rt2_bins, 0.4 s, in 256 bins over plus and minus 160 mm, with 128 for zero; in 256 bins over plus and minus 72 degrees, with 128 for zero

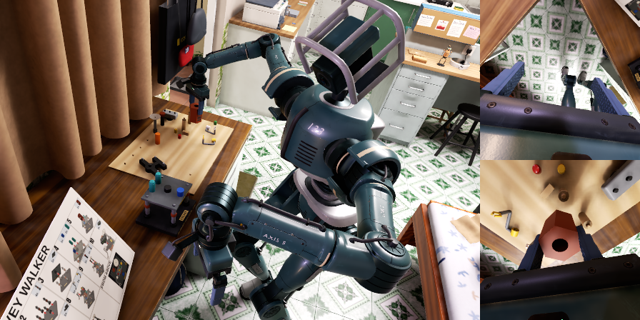R 244 -605 120, 0 0 -100, 37 -93 0, 51. L 496 309 291, 0 0 -100, 0 -100 0, 110. Base. Camera 672 685 930, -37 -69 -62, -92 37 15

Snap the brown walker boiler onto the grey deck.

0 149 172 158 128 128 135 159 128 128 128 128 128 128 0 128 128 128
